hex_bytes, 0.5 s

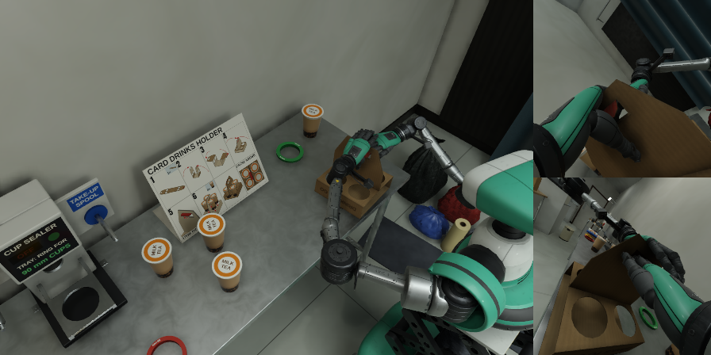R 391 1094 1010, -49 84 -25, -75 -55 -36, 24, tips 56 104 75, 24 140 100, 5 146 107, -19 142 101, -40 123 85. L 368 1044 1016, 40 71 58, -42 71 -57, 96, tips 14 17 121, 22 -114 121, 4 -116 124, -13 -115 118, -30 -109 99. Base. Camera 1233, 1 76 65, 100 -1 0

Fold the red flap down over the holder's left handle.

8018447997F17F37FDA7B8157F87F68208157E07FE7F08278138217C38008008008008008008008008000008008008008027FF7F7800800800800800800800800800800800800
